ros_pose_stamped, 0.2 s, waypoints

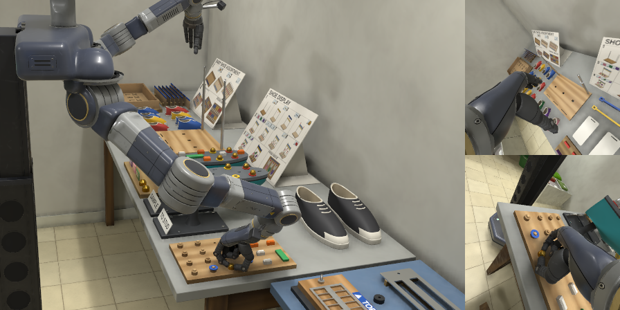R 410 -281 -3, -3 4 -100, -69 73 5, 4, tips 18 33 106, 19 60 108, 6 43 66, -10 40 59, -21 40 53. L 540 558 429, -1 0 -100, -34 -94 0, 96, tips 15 12 123, 21 -106 124, 4 -106 125, -13 -107 122, -28 -104 102. Base. Camera -43 -1451 753, 33 88 -33, 94 -33 6
right_pose: {position: {x: 0.4102, y: -0.2811, z: -0.0034}, orientation: {x: 0.369, y: -0.929, z: -0.024, w: 0.008}}
right_gripper: {position: 0.0041}
right_thumb: {thumb_x: 0.0178, thumb_y: 0.0325, thumb_z: 0.1061}
right_index: {index_x: 0.0189, index_y: 0.0600, index_z: 0.1078}
right_middle: {middle_x: 0.0065, middle_y: 0.0433, middle_z: 0.0663}
right_ring: {ring_x: -0.0102, ring_y: 0.0404, ring_z: 0.0587}
right_little: {little_x: -0.0214, little_y: 0.0399, little_z: 0.0533}
left_pose: {position: {x: 0.5396, y: 0.5584, z: 0.4288}, orientation: {x: 0.985, y: -0.175, z: -0.003, w: 0.002}}
left_gripper: {position: 0.0960}
left_thumb: {thumb_x: 0.0151, thumb_y: 0.0120, thumb_z: 0.1231}
left_index: {index_x: 0.0211, index_y: -0.1057, index_z: 0.1242}
left_middle: {middle_x: 0.0040, middle_y: -0.1062, middle_z: 0.1253}
left_ring: {ring_x: -0.0125, ring_y: -0.1069, ring_z: 0.1215}
left_little: {little_x: -0.0281, little_y: -0.1044, little_z: 0.1022}
base: {forward: 0.0000, left: 0.0000, turn_left: 0.000}

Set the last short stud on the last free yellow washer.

right_pose: {position: {x: 0.4103, y: -0.2812, z: 0.0061}, orientation: {x: 0.369, y: -0.929, z: -0.024, w: 0.008}}
right_gripper: {position: 0.0000}
right_thumb: {thumb_x: 0.0187, thumb_y: 0.0406, thumb_z: 0.1017}
right_index: {index_x: 0.0202, index_y: 0.0506, index_z: 0.1031}
right_middle: {middle_x: 0.0065, middle_y: 0.0432, middle_z: 0.0641}
right_ring: {ring_x: -0.0101, ring_y: 0.0414, ring_z: 0.0565}
right_little: {little_x: -0.0212, little_y: 0.0407, little_z: 0.0520}
left_pose: {position: {x: 0.5396, y: 0.5582, z: 0.4289}, orientation: {x: 0.984, y: -0.176, z: -0.002, w: 0.002}}
